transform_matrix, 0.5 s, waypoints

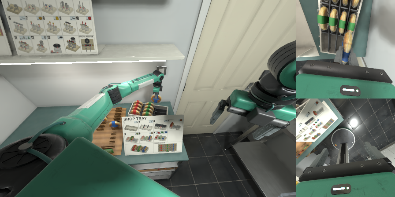R 398 -122 527, 0 -1 -100, 0 -100 1, 110. L 756 274 210, 0 0 -100, 96 27 0, 17. Base. Head 26 43. Camera 124 49 810, 66 32 -68, 44 -90 1
right matrix: 1.000 0.001 0.003 0.398 0.001 -1.000 -0.008 -0.122 0.003 0.008 -1.000 0.527; gripper: 0.110
left matrix: -0.266 0.964 0.003 0.756 0.964 0.266 -0.004 0.274 -0.005 0.002 -1.000 0.210; gripper: 0.017
base: 0.000 0.000 0.000
head: 0.456 0.750

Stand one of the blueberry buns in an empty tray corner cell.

right matrix: 1.000 -0.001 -0.002 0.404 -0.001 -1.000 0.002 -0.134 -0.002 -0.002 -1.000 0.524
left matrix: -0.256 0.967 -0.002 0.760 0.967 0.256 0.006 0.264 0.006 -0.001 -1.000 0.210; gripper: 0.015
base: 0.028 -0.048 -0.001
head: 0.453 0.749
